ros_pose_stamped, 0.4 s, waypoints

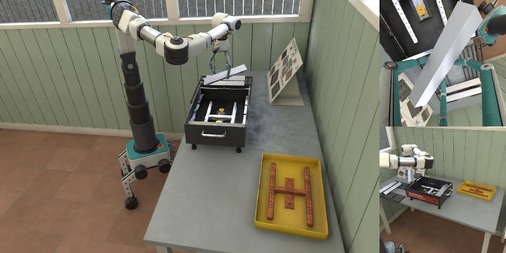R 484 -321 219, 3 6 -100, -18 98 5, 66, tips 0 -48 199, 30 19 199, -29 19 199. Base. Camera -66 -1710 908, 19 80 -57, 95 -29 -9
pose: {position: {x: 0.4840, y: -0.3213, z: 0.2185}, orientation: {x: -0.090, y: 0.995, z: 0.028, w: 0.017}}
gripper: {position: 0.0660}
thumb: {thumb_x: 0.0000, thumb_y: -0.0478, thumb_z: 0.1991}
index: {index_x: 0.0301, index_y: 0.0191, index_z: 0.1986}
middle: {middle_x: -0.0289, middle_y: 0.0192, middle_z: 0.1986}
base: {forward: 0.0000, left: 0.0000, turn_left: 0.000}

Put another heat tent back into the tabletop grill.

pose: {position: {x: 0.4603, y: -0.3841, z: 0.2093}, orientation: {x: 0.221, y: 0.974, z: 0.039, w: 0.010}}
gripper: {position: 0.0505}
thumb: {thumb_x: 0.0000, thumb_y: -0.0250, thumb_z: 0.1960}
index: {index_x: 0.0266, index_y: 0.0032, index_z: 0.1964}
middle: {middle_x: -0.0257, middle_y: 0.0031, middle_z: 0.1964}
base: {forward: 0.0000, left: 0.0002, turn_left: 0.000}
